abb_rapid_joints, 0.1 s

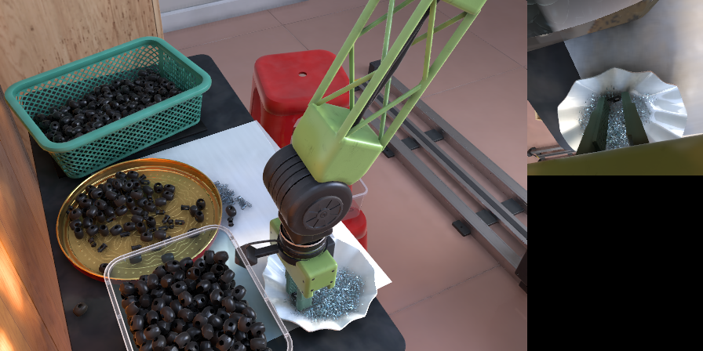R joints 4 66 86 0 28 -4, 965 -56 7, 0 0 -100, 2 -100 0, 22. Torso joints 629. Camera 1217 352 727, -31 -65 -69, -90 43 0
MoveAbsJ [3.5,65.7,86.0,-0.1,28.4,-4.4], vmax, fine, tool0;
g_MoveTo 21.9;
Set_torso [629.5];

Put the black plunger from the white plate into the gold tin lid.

MoveAbsJ [3.5,65.8,85.9,-0.1,28.3,-4.4], vmax, fine, tool0;
g_MoveTo 14.8;
